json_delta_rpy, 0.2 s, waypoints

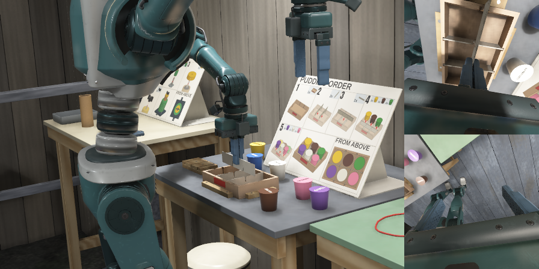R 340 -339 1174, 0 0 -100, 0 -100 0, 110. L 316 171 876, 0 0 -100, 97 25 0, 1. Base. Camera -132 -1571 1367, 19 96 -22, 98 -21 -6

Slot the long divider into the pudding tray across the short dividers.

{"right": {"position": {"x": 0.0, "y": 0.1, "z": -0.1}}, "left": {"position": {"x": 0.6, "y": -3.1, "z": -3.9}, "rotation": {"roll": -0.5, "pitch": 0.2, "yaw": 2.9}, "grip": 0.00}, "base": {"forward": 0.1, "left": 0.0, "turn_left": 0.0}}
